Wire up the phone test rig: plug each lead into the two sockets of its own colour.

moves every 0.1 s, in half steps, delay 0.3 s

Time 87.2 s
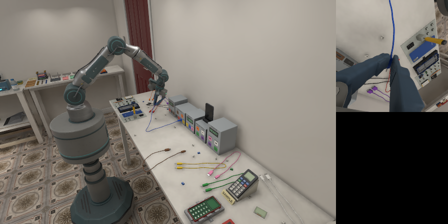C528 R471662593471594515416467542007e419541561

R538464390492538491500
R539482386492538491500
R540504380493536495500
R540522380491534497500
R545546385491532497500
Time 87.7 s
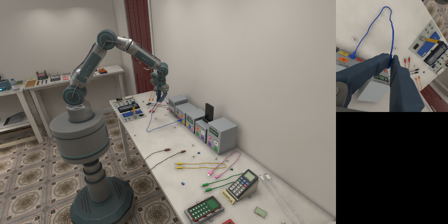C528 R481647569484597519433475570007e412531546

R548564399491528497500
R555582420
R564594445498506498500
R570600468
R571598486
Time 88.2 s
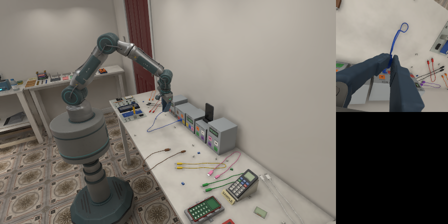C528 R492654539491598517455481587007e419537534

R567584501
R561570512
R549550516
R535536516
R518518511
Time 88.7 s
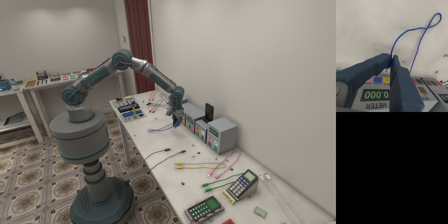C528 R507676530492598516458482589007e436560529

hold
hold
hold
R498498502
R503498504
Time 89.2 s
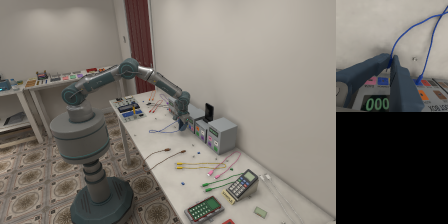C528 R517686533492598516458482589007e442571530

R520498511
R535498516
R533498517498498498500
R520498513
R512494508
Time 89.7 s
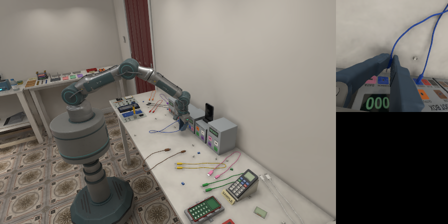C528 R519686533492598516458482589007e442573530

R509496505
R514496508
R516498511
R514498508
hold
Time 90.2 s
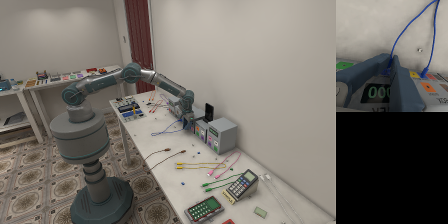C528 R525686536493599515457483589007e445579532

hold
R500498502502500500507
R498498502
R496498501
R490498500499500496500
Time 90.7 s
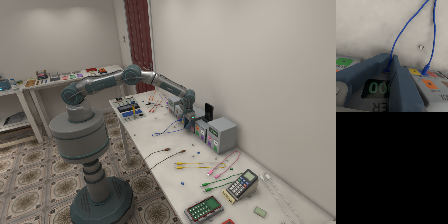C528 R527686537492599515457483589007e446582533

R474498490502502486500
R462498482505504473500
R471504483506506466500
R488510490506506466500
R499510496502504477500
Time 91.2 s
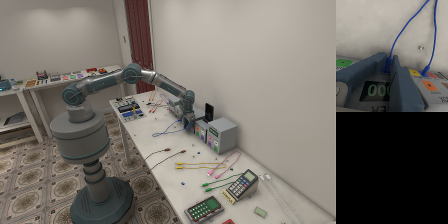C528 R526687537496599516456484588015e444577532

hold
hold
hold
hold
hold
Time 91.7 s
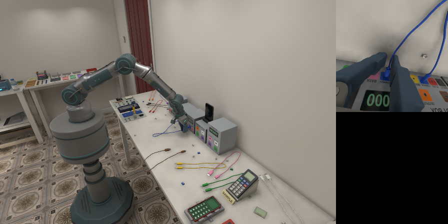C528 R522689534518596519457490590015e438564529

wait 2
R498494500500500500494
hold
R505494503
R509496507
R516494509
R524490512
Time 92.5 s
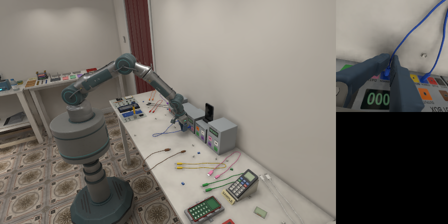C528 R522688534517597519457490590007e438564529

R529488515
R533486517
R533486517
hold
R533486517
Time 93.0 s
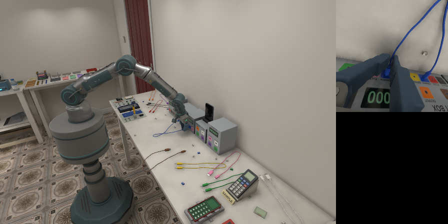C528 R524688535515597519457489590007e440566530

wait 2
R516490509503500491517
R500494502
R494490499
R487484498
R480466491
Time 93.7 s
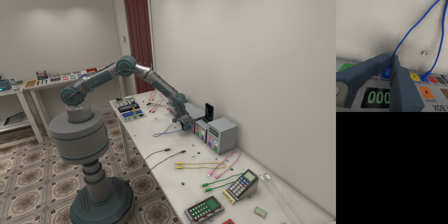C528 R524688535514597519457489589007e440567530

R469452487
R463444498498494500500
R457446522496488501500
R453450555492476501500
R447456580488466502500
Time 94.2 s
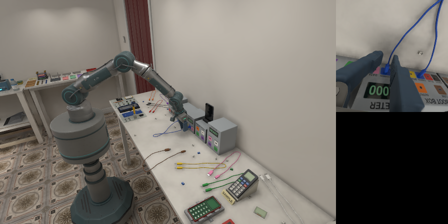C528 R521683533517596520456489589024e436559529

R446464599486458502500
R445472605484454503500
R447478606484450501500
R447482606486446500500
R447486608488444500500
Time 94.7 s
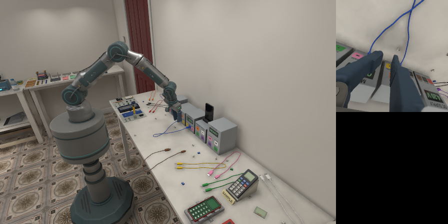C528 R509672547513598516438495578024e428547538

R449486608488442500500
R448490610488440500500
R448490610490438500500
R448494610492436503500
R450496610495436505500
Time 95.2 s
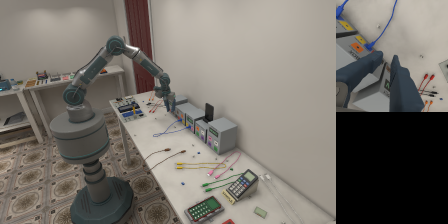C528 R497668574507599507409504541024e421541554

R448500610493438509500
R447502608494438511500
R447504608492438514500
R447506606492438515500
R447510606489440518500
